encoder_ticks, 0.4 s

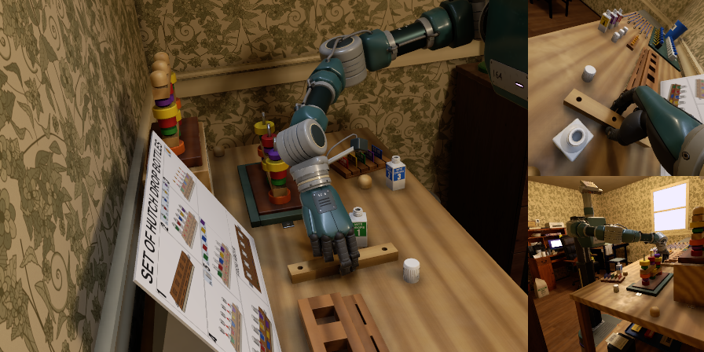R joints 80 3 -96 65 112 -52 -41, 518 212 19, -9 -1 -100, -7 100 0, 29, tips 15 24 125, 24 67 126, 6 69 125, -10 40 66, -21 39 59. Torso joints 696. Base. Camera 712 920 572, -9 -89 -45, -98 15 -10
2956,2078,951,2783,3318,1458,1581,29,15,24,125,24,67,126,6,69,125,-10,40,66,-21,39,59,696,0,0,2048

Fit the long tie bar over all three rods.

2954,2077,951,2782,3317,1459,1580,11,16,39,121,23,58,124,6,62,124,-10,40,63,-21,39,56,696,0,0,2048
